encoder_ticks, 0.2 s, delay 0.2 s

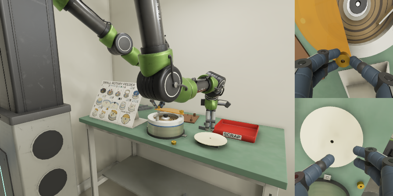R joints 10 5 87 22 -58 145, 558 -267 99, 0 0 -100, -94 -33 0, 31, tips 0 -25 145, 12 24 147, -12 24 147. L joints -16 47 27 -4 -111 -5, 628 72 138, 6 -1 -100, -93 36 -6, 14, tips 0 16 145, 12 -14 146, -12 -15 146. Torso joints 826. Base. Camera -274 -501 409, 79 58 -20, 59 -81 -1
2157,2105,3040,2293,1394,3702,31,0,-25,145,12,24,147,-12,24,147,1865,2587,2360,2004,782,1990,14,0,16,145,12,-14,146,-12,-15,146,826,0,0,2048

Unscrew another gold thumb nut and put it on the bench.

2156,2105,3041,2293,1393,3703,31,0,-24,145,12,24,147,-12,24,147,1923,2498,2530,2368,844,2634,1,0,5,141,12,-7,144,-12,-9,144,826,0,0,2048
